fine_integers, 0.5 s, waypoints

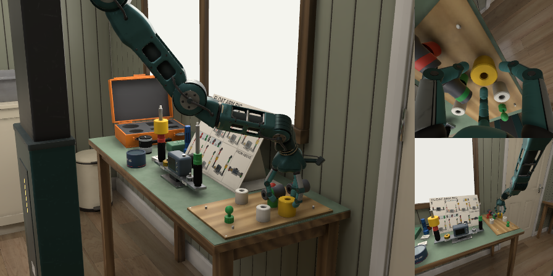R 542 -174 54, 0 0 -100, -89 -45 0, 65, tips 0 -41 153, 35 20 152, -35 20 153. Base. Camera -346 -1297 635, 46 85 -27, 88 -48 0
54210,-17386,5363,26712,-16519,19,6483,0,-4064,15253,3550,2049,15246,-3510,2026,15265,0,0,0

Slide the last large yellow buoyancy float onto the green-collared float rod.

54204,-17404,3778,26717,-16531,70,5489,0,-3756,15253,3322,1976,15229,-3225,1820,15248,7,0,-5
